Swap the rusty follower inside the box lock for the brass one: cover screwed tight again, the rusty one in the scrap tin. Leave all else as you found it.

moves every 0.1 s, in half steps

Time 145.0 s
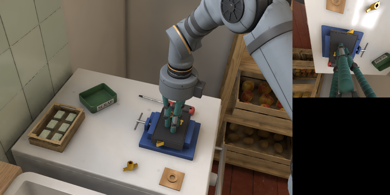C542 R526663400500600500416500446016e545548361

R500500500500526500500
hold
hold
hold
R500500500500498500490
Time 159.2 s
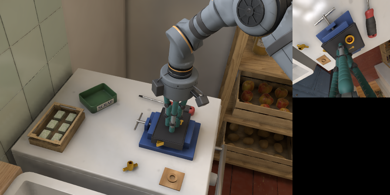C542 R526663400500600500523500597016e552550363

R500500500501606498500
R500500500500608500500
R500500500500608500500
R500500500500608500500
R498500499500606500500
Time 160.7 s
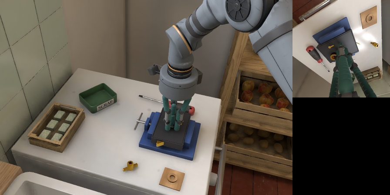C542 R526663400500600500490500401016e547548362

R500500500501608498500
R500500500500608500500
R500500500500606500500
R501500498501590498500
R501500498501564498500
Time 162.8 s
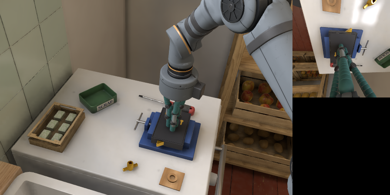C542 R526663400500600500416500446008e545548361

R500500500500420500500
R500500500500400500500
R500500500499394502500
R500500500499392502500e514502509
R500500500500392500500
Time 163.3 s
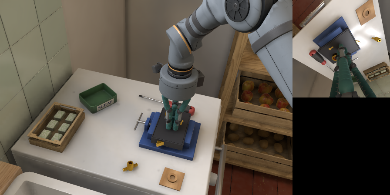C542 R526663400500600500494500400008e547548362

R500500500500392500500
R500500500500394500500
R500500500499394502500
R500500500499392502500
R500500500500392500500
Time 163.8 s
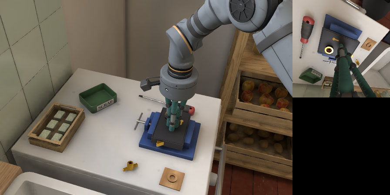C542 R526663400500600500581500441008e549548362

R500500500500392500500
R499500502497394500500
R499500502497394500500
R499500502500392500500
R499500502500392500500
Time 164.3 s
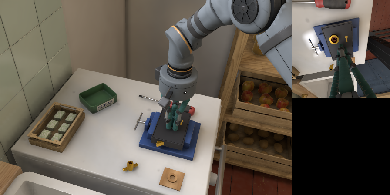C542 R526663400500600500593500537008e550549363

R499500502499392502500
R499500502499392502500
R499500502500394500500e510506500
R499500502500394500500
R499500502499392502500
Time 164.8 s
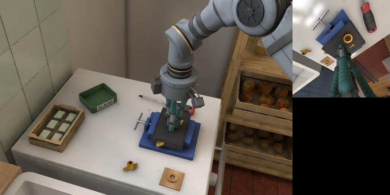C542 R526663400500600500519500598008e552550363

R499500502499392502500
R499500502500392500500
R499500502500392500500
R499500502500392500500
R499500502500394500500
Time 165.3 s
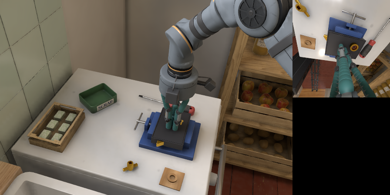C542 R526663400500600500427500568008e553551363

R499500502500394500500
R499500502500394500500
R499500502500408500500
R499500502500434500500
R499500502500462500508
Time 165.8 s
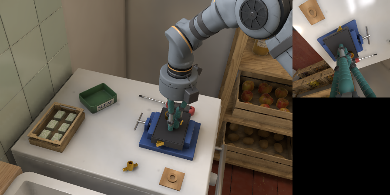C542 R526662400500600500400500496008e553551363

hold
hold
R501500498500500500500
R501500498500508500500
R500500500500526500500
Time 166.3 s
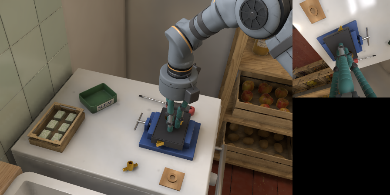C542 R526662400500600500400500497016e553551363

R500500500500552500500
R500500500500580500500e504504501
R500500500500600500500
R502500501500606500500
R500500500500606500500
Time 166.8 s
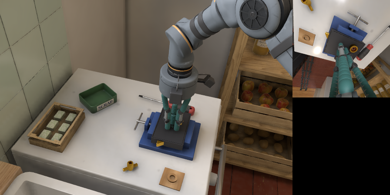C542 R526662400500600500430500571016e554551363

R498500499501608498500
R500500500501608498500
R500500500502608501500
R503500500502608501500
R500500500500606500500
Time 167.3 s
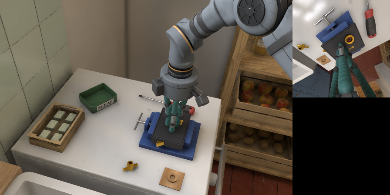C542 R527662400499600500523500597016e552550363

R498500499500606500500
R498500499501608498500
R500500500501608498500
R500500500500608500500
R500500500500606500500
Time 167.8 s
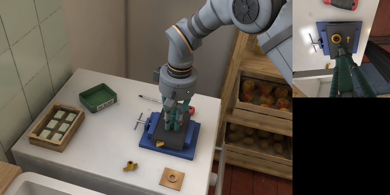C542 R526662400500600500595500532016e550549363

R500500500501606498500
R500500500501608498500e500502500
R500500500500608500500
R503500500502608501500
R500500500503608500500
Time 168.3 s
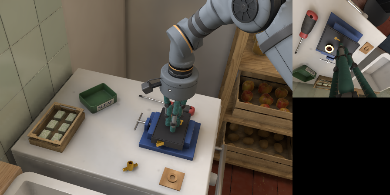C542 R527662400499600500578500437016e550549363

R497500497501606498500
R498500499500606500500
R502500501500608500500
R502500501501608498500
R500500500501606498500
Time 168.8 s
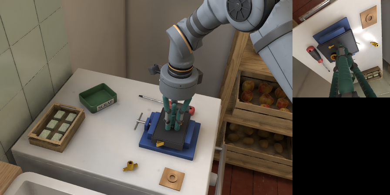C542 R526662400500600500489500401016e548548362

R498500499501606498500
R500500500501606498500
R500500500500606500500
R500500500500592500500
R500500500501566498500
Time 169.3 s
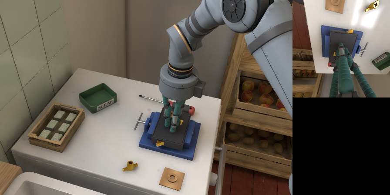C542 R526662400500600500414499448016e546548361

R500500500501536498500
R500500500500514500500
hold
hold
R500500500500500500491
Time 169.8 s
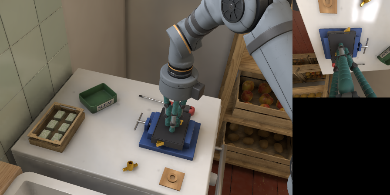C542 R526662400500600500409500458016e545548361

hold
hold
hold
R500500500500500500497
R500500500500500500497
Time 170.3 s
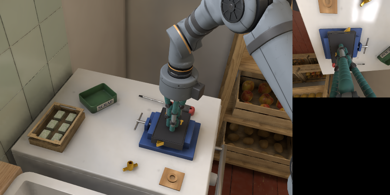C542 R526662400500600500409500458008e545548361

hold
hold
R498500499500490500500
R498500499500474500500
R500500500500448500500
R500500500500418500500
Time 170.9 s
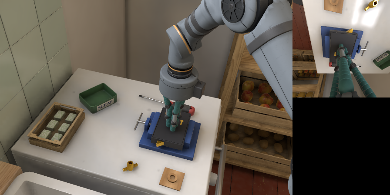C542 R526662400500600500420500440008e545548361

R500500500500398500500
R500500500499392502500
R500500500499392502500e514500509
R500500500500392500500
R500500500500390500500
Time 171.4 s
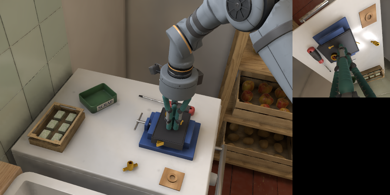C542 R526662400500600500505500400008e548548362

R500500500500390500500
R500500500499392502500
R500500500497392500500
R500500500498392499500
R500500500500390500500
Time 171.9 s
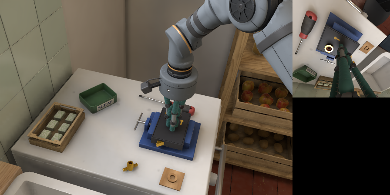C542 R526662400500600500588500452008e549548362

R500500500499392502500
R500500500499392502500
R499500502499392502500
R499500502500390500500
R499500502500390500500e512508502
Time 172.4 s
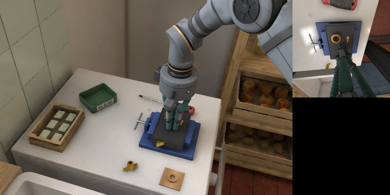C542 R526662400500600500587500550008e550549363

R499500502500390500500
R499500502499392502500
R499500502500392500500
R499500502500392500500
R499500502500390500500
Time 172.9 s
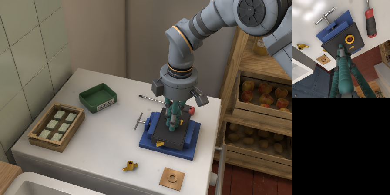C542 R526662400500600500503500600008e552550363

R499500502500390500500
R499500502500392500500
R500500503498392499500
R499500502498390499500
R499500502499392502500
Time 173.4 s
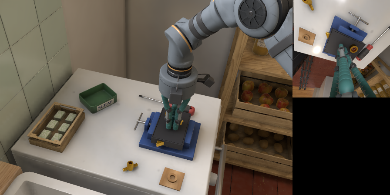C542 R526662400500600500416501554008e553551363

R499500502499396502500
R500500503500414500500
R499500502500446500500
R499498502502474501500
R499496502
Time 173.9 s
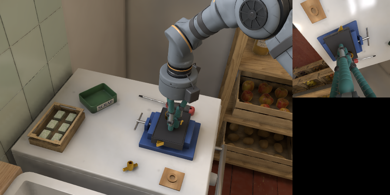C542 R526662400500600500400500493008e554551363

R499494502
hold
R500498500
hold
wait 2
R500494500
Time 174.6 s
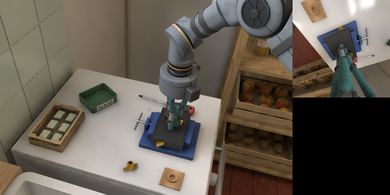C542 R526661400500600500400500492008e554550363

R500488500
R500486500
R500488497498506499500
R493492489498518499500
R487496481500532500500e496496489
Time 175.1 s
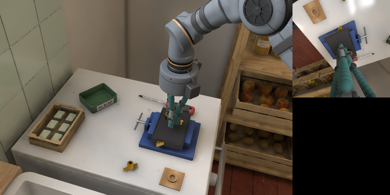C542 R526658399500600500400500498009e554549362

R483496471500548500500e495492483
R481494464500560500500
R477494461500566500500
R476494463500568500500
R476494463500568500500
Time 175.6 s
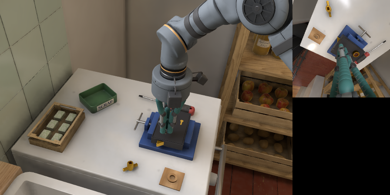C542 R520657390500600500414500551008e551545356

R477492461500568500500
R476492460500566500500
R476494460500566500500
R476498463498566499500
R478500467498562499500
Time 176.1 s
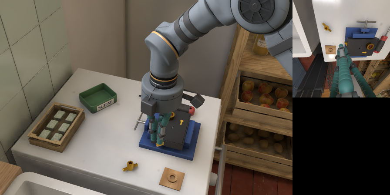C542 R513655380500600500460500592008e546542350

R485514475500548500500
R491530482500532500500
R495542491
R497546497500504500500
R500548500
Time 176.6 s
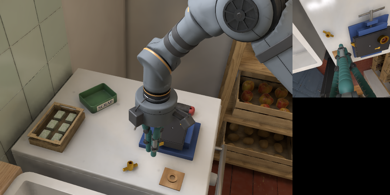C542 R511663376500600500485501599008e541546350

R500546500
R502538501
R500528500
R500518500
R500510500
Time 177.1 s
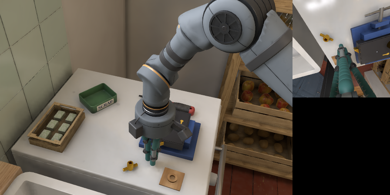C542 R511673375500600500485501599008e538552352

R499504502
R500502500
R500502500
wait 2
R500500500
R500500500500500500512
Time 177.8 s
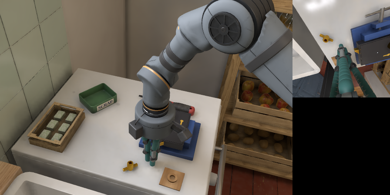C542 R511673376500600500485500599008e538552352

hold
hold
hold
R500498500
R500492500
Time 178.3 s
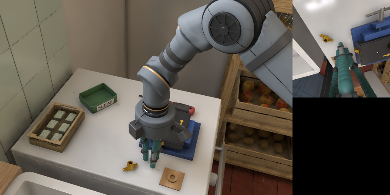C542 R511673376500600500485500599020e538552352

R500482500
R502460501500502500500
R505444509500506500524
R513444528500516500500
R521452553500530500500
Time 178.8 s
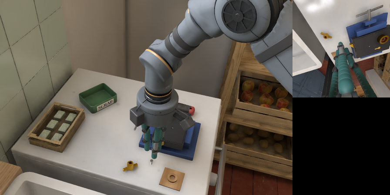C542 R512662378500600500491500600026e542545351

R530464581500544500500
R536474596500554500500
R539478601500558500500
R539482598501556498500
R531498582501546498500
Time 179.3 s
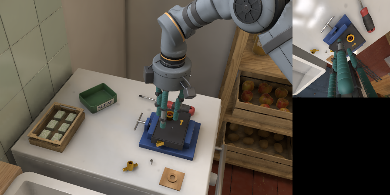C542 R522655403500600499538501592044e550548362

R521514560501534498500
R511528534503518500500
R504534514503506500500
R500526503
R499514502
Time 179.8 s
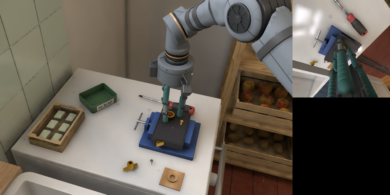C542 R525661411500600500553500585044e551556368

R500506500500500500500
hold
hold
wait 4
R498502499
R498504499
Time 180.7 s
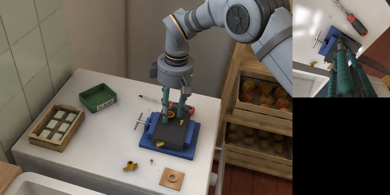C542 R525662411500600500553500585044e551557368

R498506499
R500506500
hold
hold
hold
R500502500500500500473
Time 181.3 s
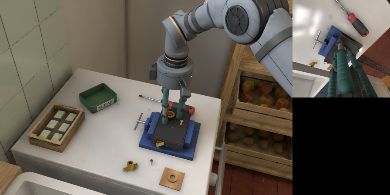C542 R525663411500600500553500585044e550557368

hold
hold
hold
hold
R500500500
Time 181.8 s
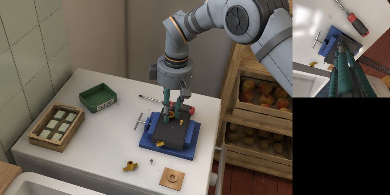C542 R525663411500600500553500585028e550557368

hold
hold
hold
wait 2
R500496500
R500490500e507498498
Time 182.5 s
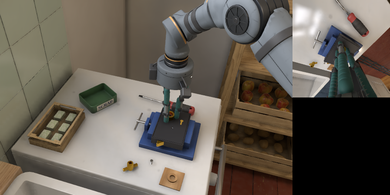C542 R525662411500600500553500585028e550557368

R500480500
R500474500
R501472498
R500478500
R500486500
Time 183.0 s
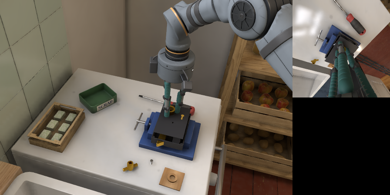C542 R525657411500600500553500585028e552554367

R500492500
hold
hold
hold
R497500497500504500500
R491500495500510500500
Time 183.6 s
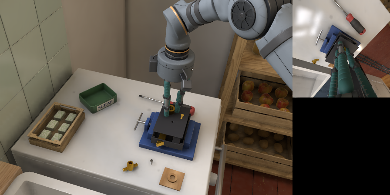C542 R525656411500600500555500584028e552554367

R477502487500522500500
R464504481500536500500
R453506475500548500500
R447506473500554500500
R443506472500554500500
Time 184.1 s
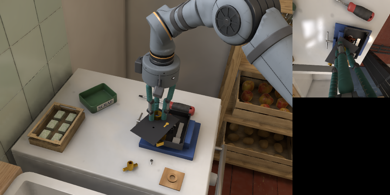C542 R513658405500600500583500556028e544555364

R443506472500554500500
R445506473500556500500
R446506472502556501500
R444506470502556501500
R444506470500556500500
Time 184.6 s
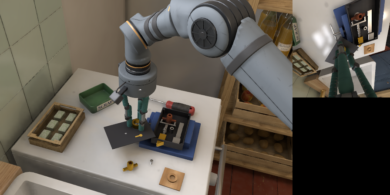C542 R498660398500600500600500507028e533558359

R445506473500556500500
R446508474500554500500
R453514475502546501500
R462524480502536501500
R478536490500522500500
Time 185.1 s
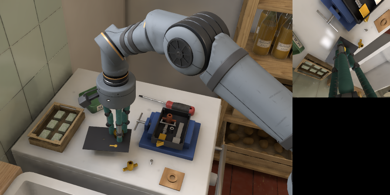C542 R485665392500600500594500465028e523564354

R491542498499510502500
R497542500
R500538500
R500528500502500501500
R500516500
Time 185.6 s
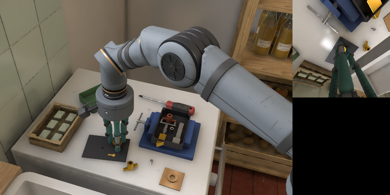C542 R485675392500600500593500463028e521572355

R500506500
R500504500500500500516
hold
hold
hold
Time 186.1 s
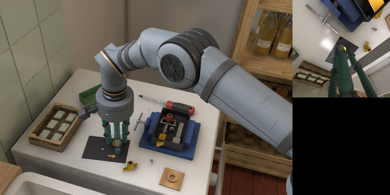C542 R485676392500600500593500463043e521573355

hold
hold
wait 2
R500490500
R500476500
R503454500
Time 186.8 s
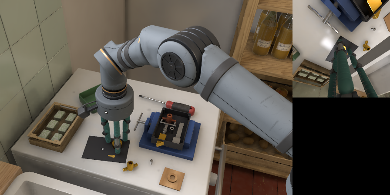C542 R484673392500600500593500463044e521571355

R509440502498496499500
R524442512500482500500e528462507
R545456521500464500488
R568470534498448499500
R578480540498436499500
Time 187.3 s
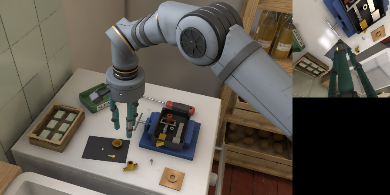C542 R494660396500600501599500486038e530560357

R585486541497430500500
R587486542497428500500
R588484543498428499500
R584486542498432499500
R571492537500442500500
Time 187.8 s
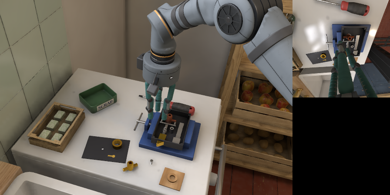C542 R517656407499600500587500550032e546554364

R555500527500454500500
R531508515498472499500
R511514506500488497500
R502510501
hold
